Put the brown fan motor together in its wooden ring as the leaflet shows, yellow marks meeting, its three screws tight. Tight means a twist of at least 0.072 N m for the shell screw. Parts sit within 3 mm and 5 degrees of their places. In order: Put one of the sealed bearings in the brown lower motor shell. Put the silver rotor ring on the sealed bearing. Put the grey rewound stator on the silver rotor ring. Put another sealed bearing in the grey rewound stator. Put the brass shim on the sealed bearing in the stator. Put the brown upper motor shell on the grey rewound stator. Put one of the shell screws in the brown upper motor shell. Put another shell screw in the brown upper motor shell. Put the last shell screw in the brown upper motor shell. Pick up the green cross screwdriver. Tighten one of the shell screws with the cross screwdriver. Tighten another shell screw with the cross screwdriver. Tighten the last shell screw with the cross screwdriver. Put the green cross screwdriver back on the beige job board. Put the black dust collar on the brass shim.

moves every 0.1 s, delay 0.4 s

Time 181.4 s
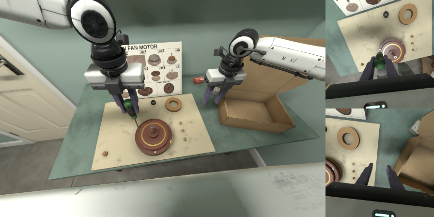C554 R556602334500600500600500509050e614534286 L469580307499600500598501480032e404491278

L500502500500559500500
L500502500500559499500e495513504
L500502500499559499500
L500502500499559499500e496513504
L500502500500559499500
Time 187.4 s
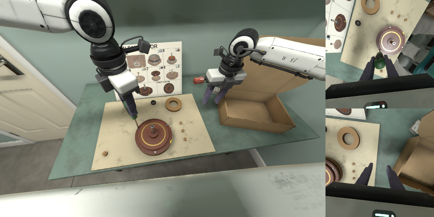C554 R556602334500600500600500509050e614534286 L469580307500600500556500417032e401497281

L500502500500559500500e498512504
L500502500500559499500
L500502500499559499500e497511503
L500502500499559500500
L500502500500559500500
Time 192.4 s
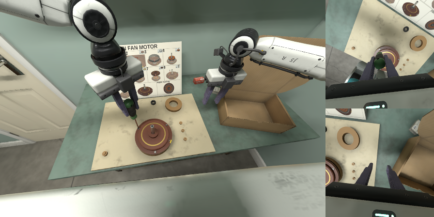C554 R556602334500600500600500509050e614534286 L469580307500600500576500565032e408483275

L499503501499559500500
L500503501500559499500e492516506
L499503500500559499500
L500502500500559499500e494514505
L500502500500559500500
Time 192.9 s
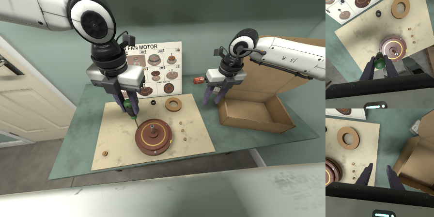C554 R556602334500600500600500509050e614534286 L469580307499600500595501470032e403491278

L500502500500559500500e497514505
L500502500500559499500
L500502501499559499500e494513503
L500502500499559499500
L500502500500559500500e496512503
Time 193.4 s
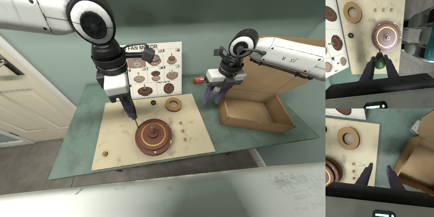C554 R556602334500600500600500509050e614534286 L469581307499600500515500401032e400499281

L500502500500559500500
L500502500499559499500e497511503
L500502500499559499500
L500502500500559499500
L500502500500558499500e499510502
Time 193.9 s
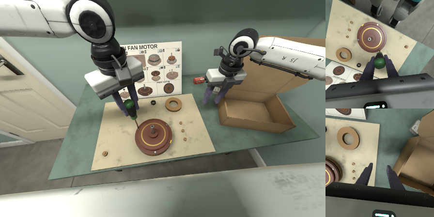C554 R556602334500600500600500509050e614534286 L469580307499600500418500443032e398505283

L500502500500554500500
L500502500500534500500
L499502500500513499500
hold
L500502500
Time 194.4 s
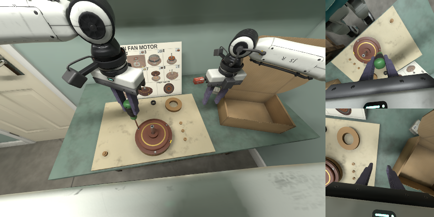C554 R556602334500600500600500509050e614534286 L469581308500600500417500556032e398512285

L500501500500499500500
L500498500500494500500
L500494500500485500500
L500494500500467500500e502490498
L500498501500452500500e502488497
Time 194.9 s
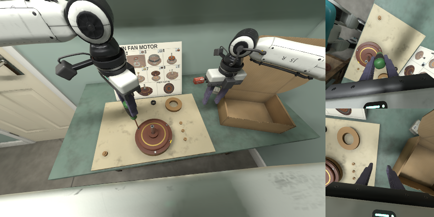C554 R556602334500600500600500509050e614534286 L469581307500600500430500572032e397513285

L500500501500445500500
L500500500500443500500e502490497
L500499500500443500500
L500499500500444500500e503489497
L500500500500444500500
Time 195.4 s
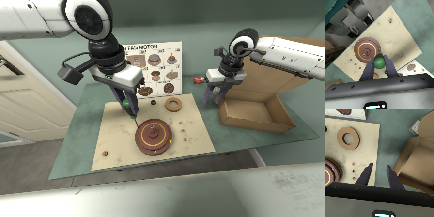C554 R556602334500600500600500509050e614534286 L469579307500600500405500532032e397509284

L500500500500443501500e503489497
L500500500500443500500
L500499500500444500500e502487495
L499499499500444500500
L500500499500443500500e505486495
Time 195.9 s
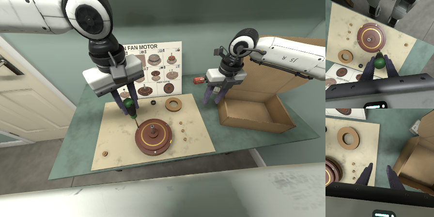C554 R556602334500600500600500509050e614534286 L469579308500600500436500423032e399502282

L500500500500443500500
L500499500500443500500e506486495
L500500500499443500500
L500500500500444500500e508486494
L500500500500444500500
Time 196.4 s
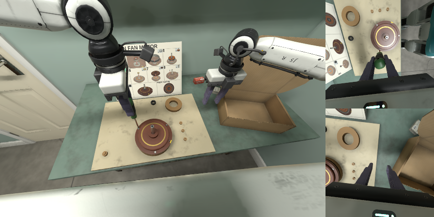C554 R556602334500600500600500509050e614534286 L469579307500600500538500408032e401496280

L500499499500443500500e509484493
L500500500500443500500
L500500500500444500500e512483492
L500500500500444500500
L500499500500447500500e506492496
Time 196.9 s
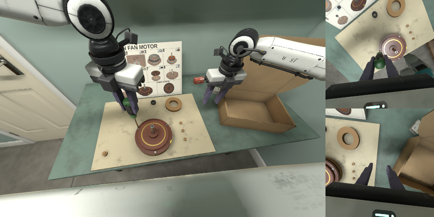C555 R556602334500600500600500509050e614534286 L469579307500600500598500480032e404489277

L500502500500467500500
L500506500
L500506500500500500500
L500503500500504500500
L500503500500509500500
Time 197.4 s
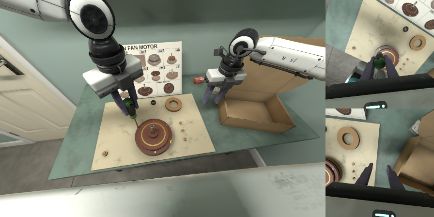C554 R556602334500600500600500509050e613534286 L469579307500600500565500576032e409482273

L500503500500516500500
L499503500500527500500
L499503500500538500500
L499503500500545500500
L499503500500549500500e491515506
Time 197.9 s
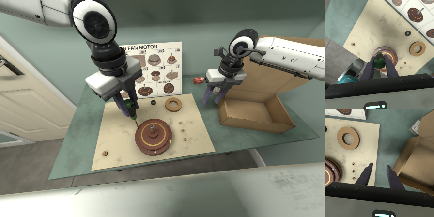C554 R556602334500600500600500509050e614534286 L469581308500600500565500576032e409483275

L500503501500551500500
L500503501500552500500e493514506
L499502501500552499500
L499502500500552499500
L500502500500551500500e495512505
